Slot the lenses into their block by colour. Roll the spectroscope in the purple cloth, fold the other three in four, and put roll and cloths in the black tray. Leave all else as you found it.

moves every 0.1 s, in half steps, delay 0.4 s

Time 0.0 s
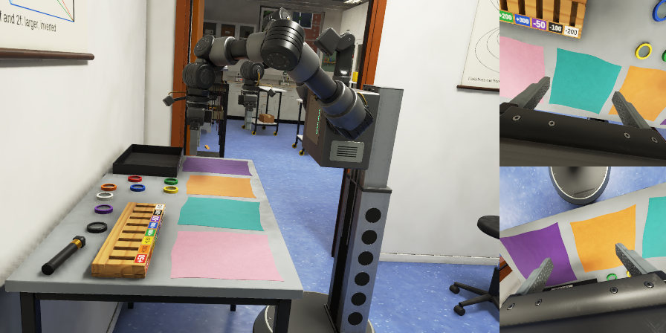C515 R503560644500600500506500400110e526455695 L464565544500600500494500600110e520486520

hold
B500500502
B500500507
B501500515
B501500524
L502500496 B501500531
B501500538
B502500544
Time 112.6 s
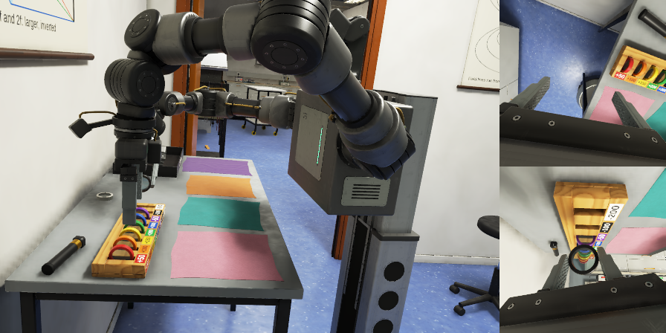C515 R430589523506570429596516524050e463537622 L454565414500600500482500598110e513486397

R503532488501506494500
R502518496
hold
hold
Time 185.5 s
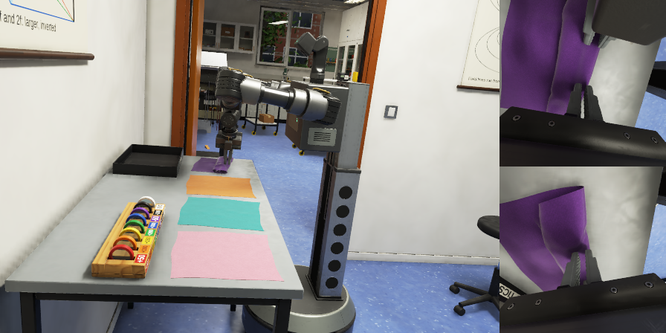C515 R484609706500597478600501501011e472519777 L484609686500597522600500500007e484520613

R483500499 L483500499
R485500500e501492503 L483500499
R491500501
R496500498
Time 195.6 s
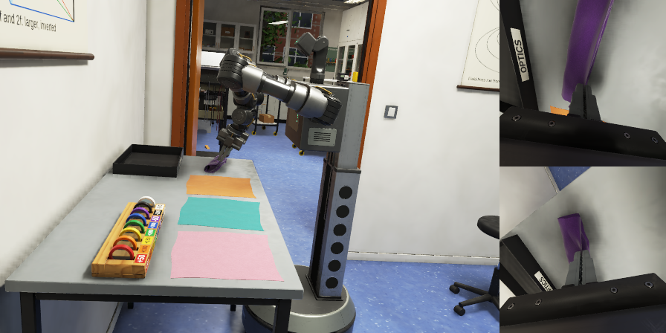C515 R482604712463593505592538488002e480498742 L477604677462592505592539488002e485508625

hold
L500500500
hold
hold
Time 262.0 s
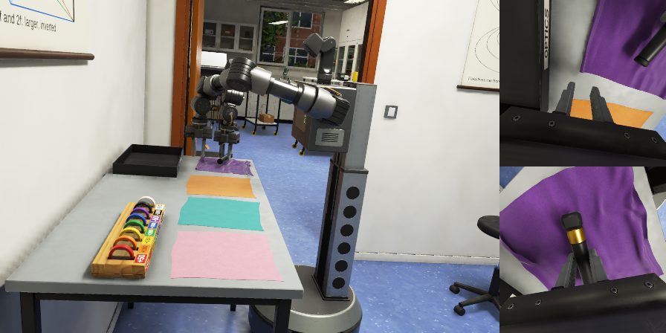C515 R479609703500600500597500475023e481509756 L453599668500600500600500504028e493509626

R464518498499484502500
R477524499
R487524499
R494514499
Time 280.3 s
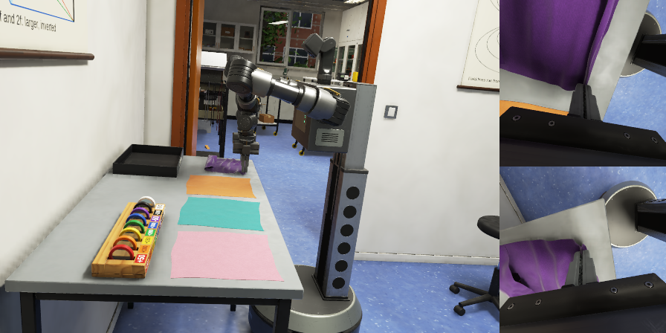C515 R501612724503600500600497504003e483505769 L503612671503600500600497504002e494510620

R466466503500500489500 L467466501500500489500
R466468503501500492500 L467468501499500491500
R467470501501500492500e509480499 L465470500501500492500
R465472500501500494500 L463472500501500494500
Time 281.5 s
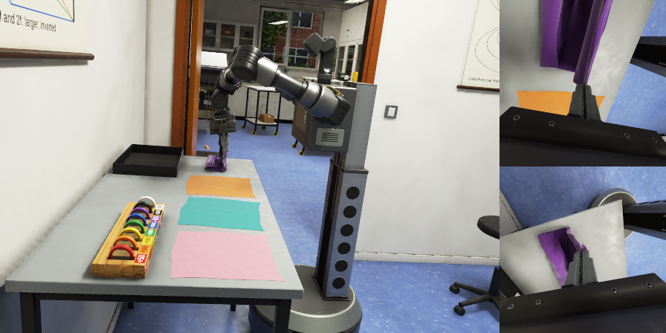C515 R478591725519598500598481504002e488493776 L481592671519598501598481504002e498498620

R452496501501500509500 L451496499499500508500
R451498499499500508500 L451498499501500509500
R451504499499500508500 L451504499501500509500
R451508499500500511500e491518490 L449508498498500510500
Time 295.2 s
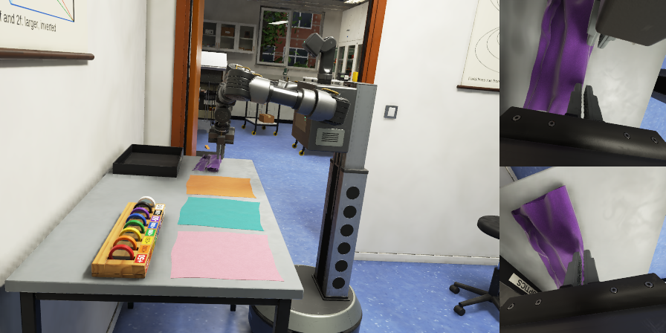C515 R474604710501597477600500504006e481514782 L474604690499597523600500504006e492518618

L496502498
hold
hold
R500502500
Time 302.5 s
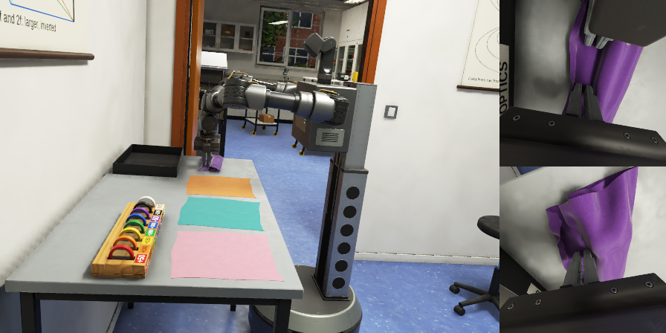C515 R459614709501597478600500504006e479522777 L460615689499597523600500504006e490527623

R500504500
R500504500
R500504500
hold
hold
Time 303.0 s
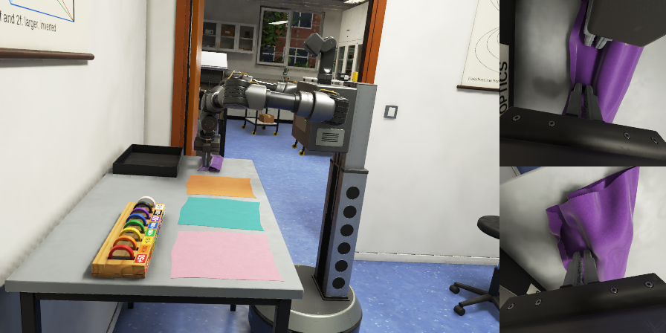C515 R459615709501597478600500504006e479522777 L460615689499597523600500504006e490527623

hold
R496504500 L496504498
R491504501 L490504498
R487504499 L487504499
R487504499 L487504501
R487504501 L487504501
R487504501 L487504499
R487504501 L487504499
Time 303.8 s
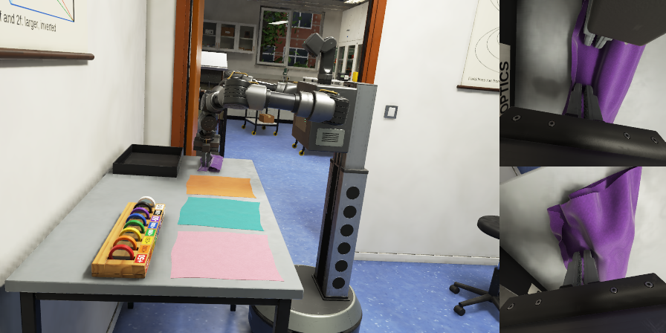C515 R458615709501597478600500504006e479523777 L459615689499597523600500504006e490527624

R487504499 L487504499
R487504499 L487504501
R486504498 L485504500
R487504499 L487504499
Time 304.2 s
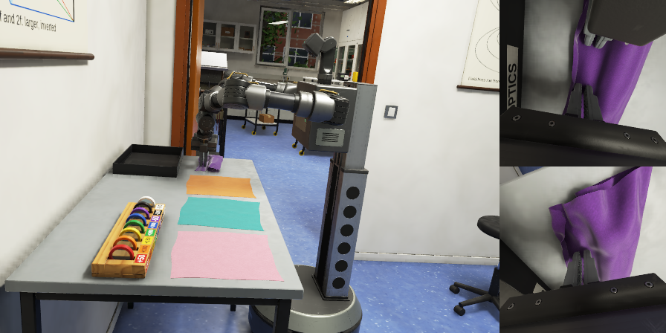C515 R456615709501597478600500504006e479523776 L457615689499597523600500504006e490527625

R487504499 L487506499
R487504501 L487504499
R487504501 L487504499
L491504501
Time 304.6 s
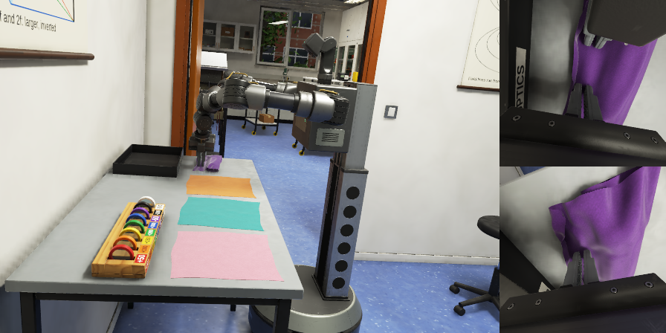C515 R453615709501597478600500504006e479523775 L454615689499597523600500504006e490527627

hold
R498504499
hold
hold
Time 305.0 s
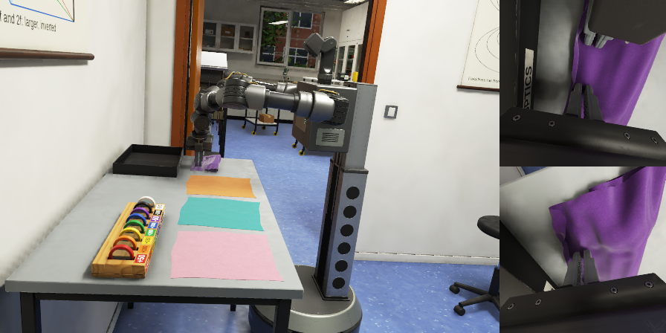C515 R450615709501597478600500504006e479523774 L451615689499597523600500504006e490527628

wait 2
R500502500 L498506499
R496502500 L496506500
R492504499 L493506501
R490504498 L491504501
R489504500 L489504500
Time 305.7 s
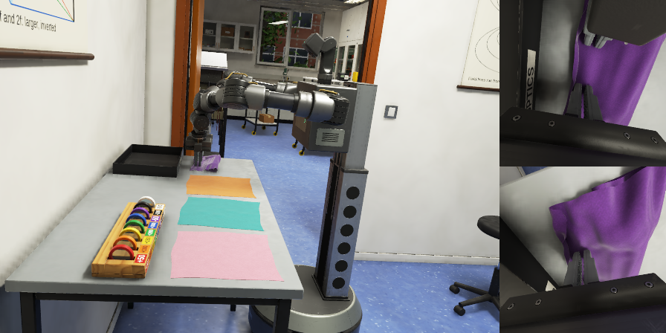C515 R450615709501597478600500504006e479523773 L451615689499597523600500504006e490527628

R489504500 L489506500
R489502500 L490506498
R489504500 L490504498
R490504498 L489504500
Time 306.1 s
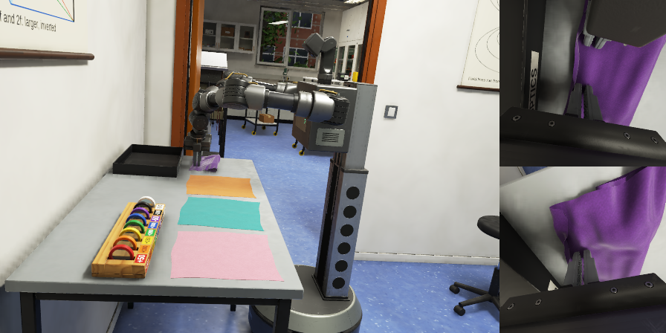C515 R448615709501597478600500504006e479524773 L450615689499597523600500504006e490528629

R494504499
hold
hold
hold
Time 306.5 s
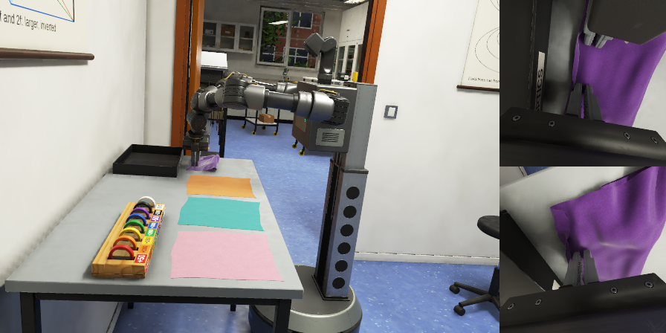C515 R446615709501597478600500504006e479524772 L448615689499597523600500504006e490528631

R499494502 L500496500
R501484503 L502486501
R504472500 L504474502
R511468500 L510468502499500502500
R517470501 L517470501
R523474501 L522476500
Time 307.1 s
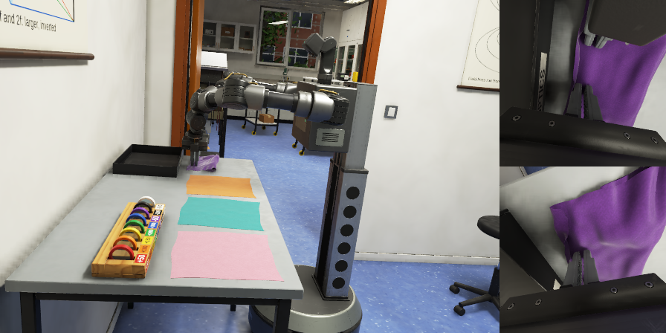C515 R446614709501597478600500504006e479524771 L447614688499597523600500504006e490528631

R528480501 L525480502
R530484502 L528484501
R532490503 L532490503
R534496501 L534496501
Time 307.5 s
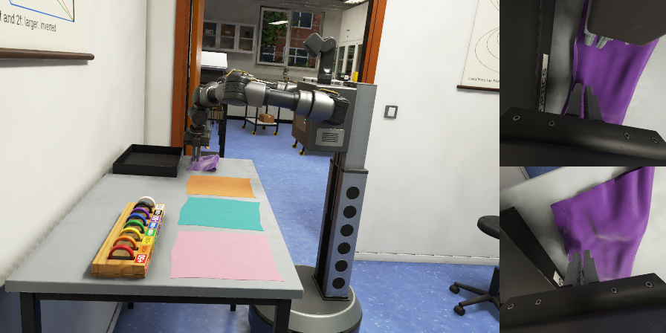C515 R448608709501597478600500504006e479520773 L449609689498597522600501504006e490524629

R536502502 L534500501
R534504501 L534504501
R530504502e502494505 L530504502
R523504501e502494505 L523504501
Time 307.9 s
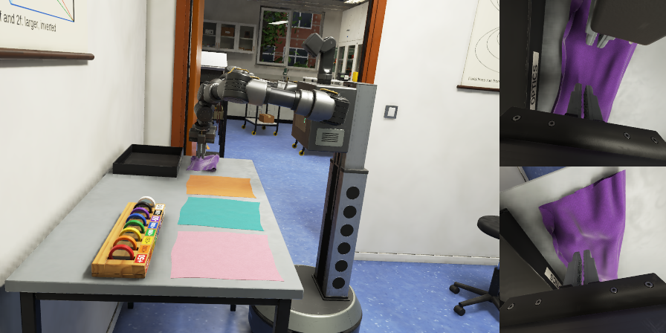C515 R454605709501597478600500504006e480517777 L455605689498597522600501504006e491521625

R513502499 L513502501
R506500501 L504500500
hold
hold
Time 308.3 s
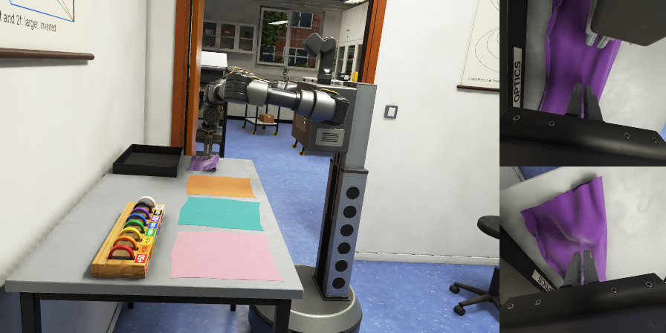C515 R461605709501597478600500504006e481517780 L462606689498597522600501504006e491522622

R500502500 L500502500
R500510500 L502508501
R502516501 L502516501
R502514501 L502516501
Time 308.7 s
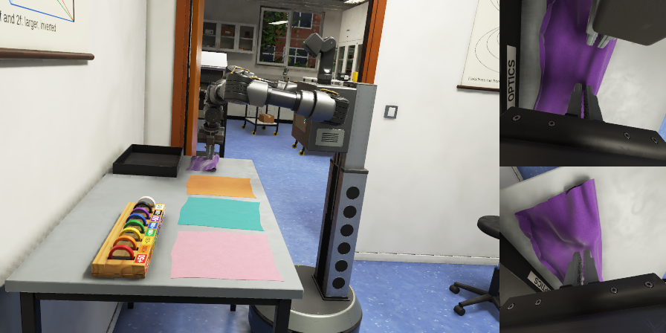C515 R463606710501597478600500504006e481517780 L464606689499597522600501504006e491522621

R500506500
R500504500 L501504498
L501506498
R500504500
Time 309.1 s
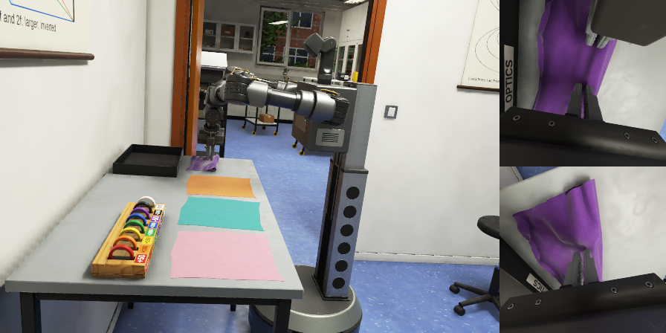C515 R463607710501597478600500504006e480518780 L464608689499597522600500504006e491523621

hold
hold
hold
R501504498
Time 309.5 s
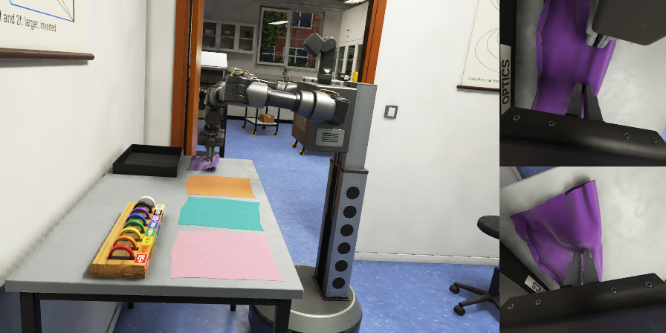C515 R464608710501597478600500504006e480519780 L464609690498597522600501504006e491524621

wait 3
R504504502 L503504499
R508504501 L506506501
R511502500 L509506499
R511504500 L512504498
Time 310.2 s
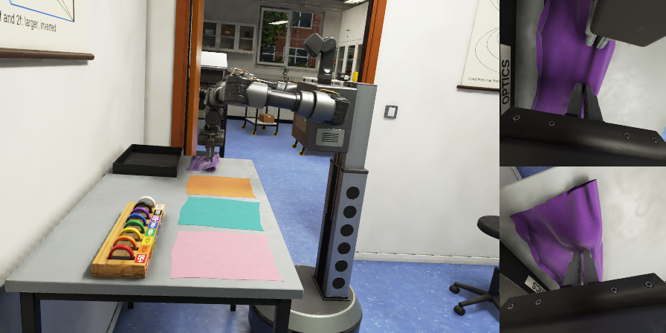C515 R463609709501597478600500504006e480519780 L464609690499597522600500504006e491524621

R511504500 L512504498
R511504500 L511506500
R511504500 L511506500
R511504500 L511504500
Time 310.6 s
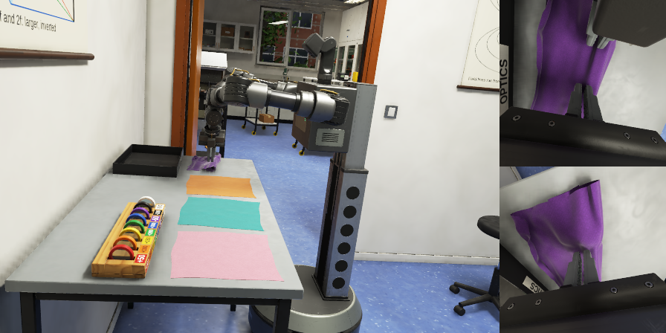C515 R465609710501597478600500504006e480519780 L465609690498597522600501504006e491524621

R511504500 L511504500
R510504502 L511504500
R510504502 L513504501
R511504500 L512506503
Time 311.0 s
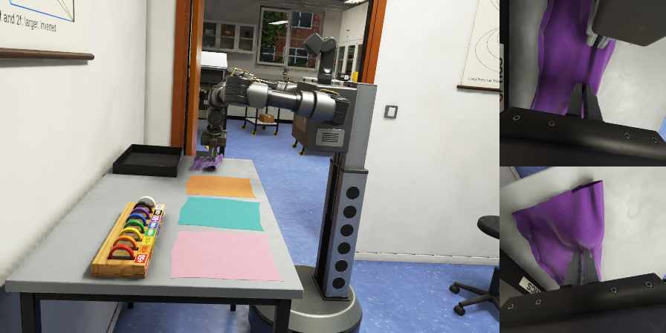C515 R467609710501597478600500504006e480519781 L467609689498597522600501504006e491524620

R511502500 L510504502
R511504500 L511504500
R511504500 L511504500
R511504500 L513504501
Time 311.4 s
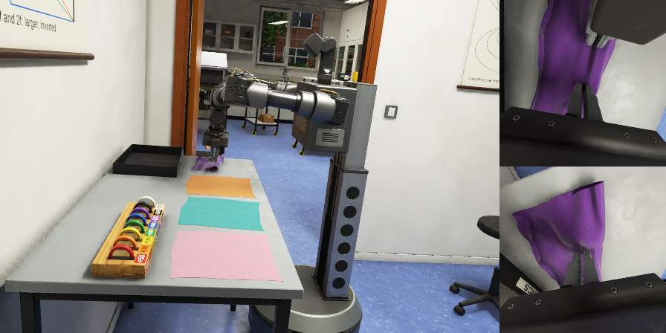C515 R469609710501597478600500504006e480519781 L469609690498597522600501504006e491524619

R511504500 L513504501
R513504501 L511506500
R511504500 L511504500
R511504500 L511504500
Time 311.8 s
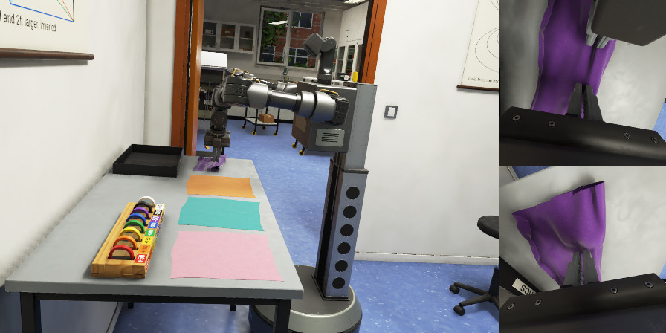C515 R471609710501597478600500504006e480519782 L471609690498597522600501504006e491525619

R511504500 L511506500
R513504501 L511504500
R509504499 L509504499
R504504500 L504504500
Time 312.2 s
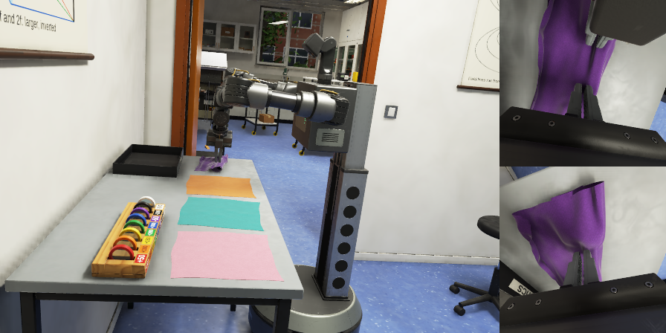C515 R473609710501597478600500504006e481519782 L473609690498597522600501504006e491525618

L502504501
hold
hold
R499490502
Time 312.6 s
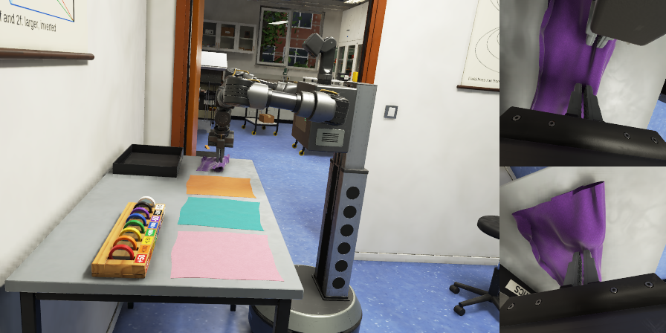C515 R474609710501597478600500504006e481520782 L475609690498597522600501504006e491525618

R502480505
R507476514
R513476525
R519478532
R522482535
R521486533
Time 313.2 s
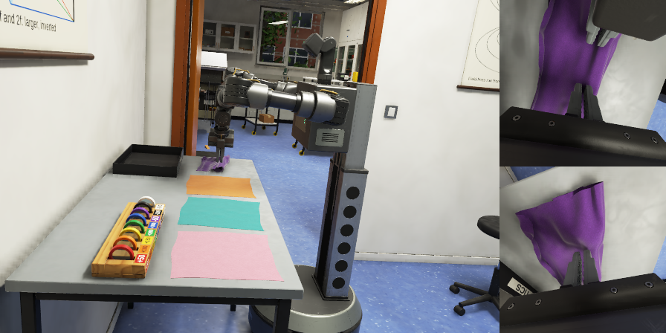C515 R475607711501597478600500504006e481518783 L475609690498597522600501504006e491525618

R515490526
R509494515
hold
hold
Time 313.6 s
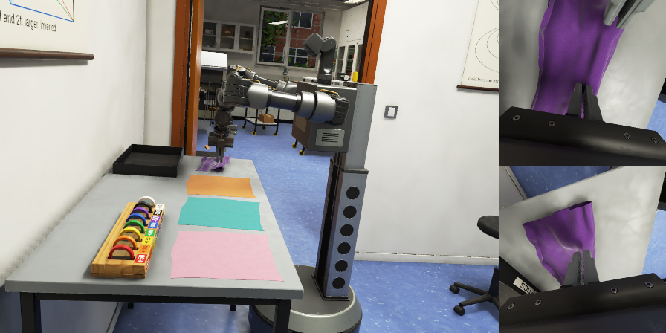C515 R479602717501597478600500504006e483515790 L475609690498597522600501504006e491525618

hold
hold
hold
L504504500
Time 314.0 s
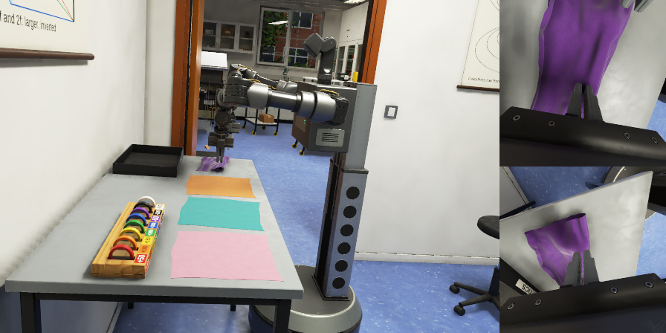C515 R481601721501597478600500504006e485514794 L475609690498597522600501504006e491525618

L507504499
L509504499
L511504500
L511504500
L511504500
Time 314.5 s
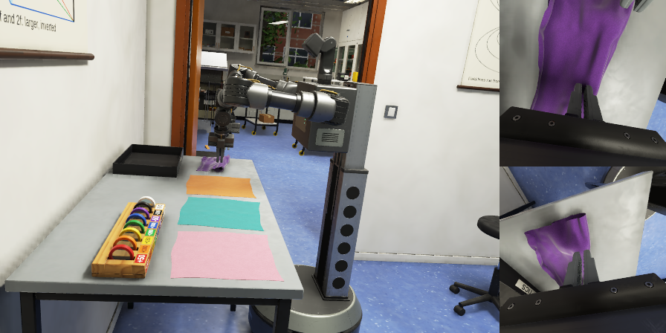C515 R481601720501597478600500504006e485514794 L475609690498597522600501504006e491525618

L511504500
L512504498
L512504498
L511504500
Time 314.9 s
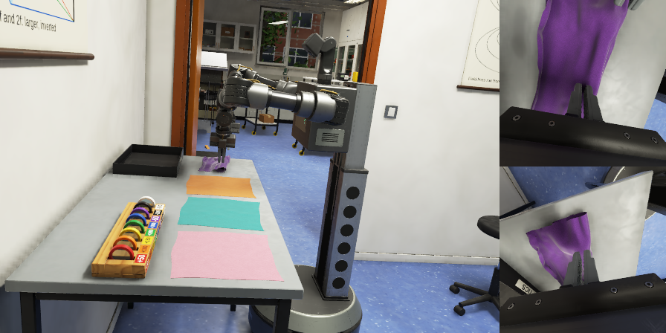C515 R481601720501597478600500504006e485514794 L477609690498597522600501504006e492525617

L511504500
L512504498
L512504498
L511504500
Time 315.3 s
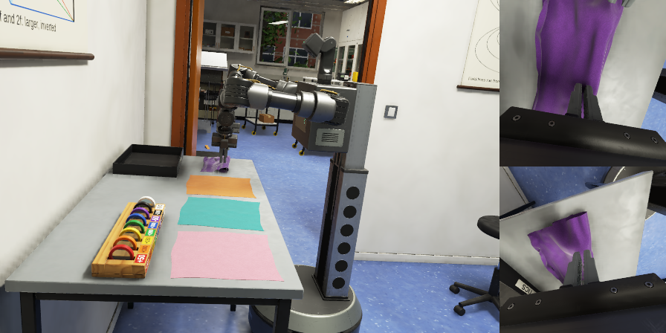C515 R481601720501597478600500504006e485514794 L479609690498597522600501504006e492525616

L511504500
L511504500
L512504498
L512504498
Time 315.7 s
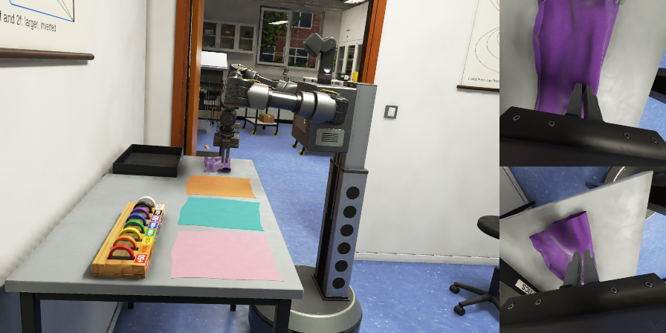C515 R481601720501597478600500504006e485514794 L481609690498597522600501504006e492525616

L512504498
L511504500
L511504500
L511504500
